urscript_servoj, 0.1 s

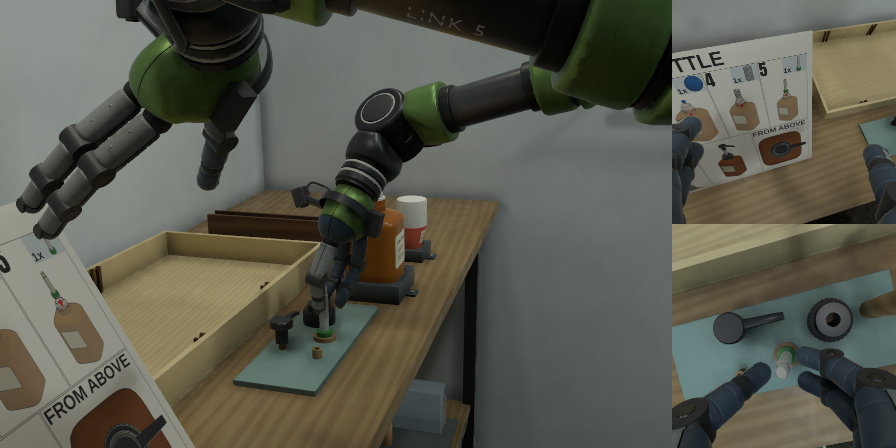R joints 13 10 64 47 -67 68, 563 -247 848, 26 -1 -97, -22 -97 -5, 20, tips 0 -19 146, 12 18 147, -12 18 147. L joints 6 4 103 52 -91 54, 593 144 1076, 62 -23 -75, -38 -93 -3, 126, tips 0 75 145, 12 -74 147, -12 -74 147. Torso joints 816. Base. Camera 313 616 1188, 25 -93 -26, -97 -26 -3
servoj([0.2244, 0.1692, 1.1124, 0.8277, -1.1718, 1.1846]) # right
rq_move(214) # right
set_thumb([0.000, -0.019, 0.146]) # right
set_index([0.012, 0.018, 0.147]) # right
set_middle([-0.012, 0.018, 0.147]) # right
servoj([0.1010, 0.0614, 1.7918, 0.9141, -1.5841, 0.9437]) # left
rq_move(0) # left
set_thumb([0.000, 0.075, 0.145]) # left
set_index([0.012, -0.074, 0.147]) # left
set_middle([-0.012, -0.074, 0.147]) # left
set_torso([0.816])
set_base([0.000, 0.000, 0.0000])

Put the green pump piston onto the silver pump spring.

servoj([0.2240, 0.1694, 1.1115, 0.8279, -1.1701, 1.1839]) # right
rq_move(224) # right
set_thumb([0.000, -0.015, 0.146]) # right
set_index([0.012, 0.013, 0.147]) # right
set_middle([-0.012, 0.013, 0.147]) # right
set_base([0.000, 0.000, -0.0001])
